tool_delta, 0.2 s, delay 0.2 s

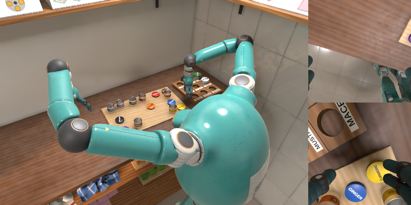R 198 844 1104, 0 100 1, 10 1 -99, 67, tips 0 -43 145, 12 41 146, -12 41 146. L -341 627 662, 0 100 0, 68 0 73, 126, tips 0 75 145, 12 -74 147, -12 -74 147. Base. Camera 938, -1 64 77, 100 1 0

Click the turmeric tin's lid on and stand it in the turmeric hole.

R464538509499500498501t500499500i500500500m500501500 L500500500 B500500500
